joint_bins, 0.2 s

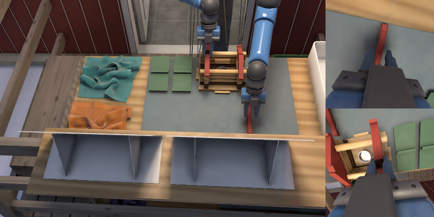R joints -32 -8 119 -8 -97 30, 389 -63 184, 26 -1 -97, -1 -100 1, 20. L joints -11 28 51 -3 -65 11, 637 124 75, 25 0 -97, 0 -100 -1, 33. Torso joints 845. Base. Camera 1501 -99 1366, -56 -10 -82, -7 99 -7

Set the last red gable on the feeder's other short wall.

128 128 127 128 129 128 0 128 129 127 128 129 128 89 128 128 128 128
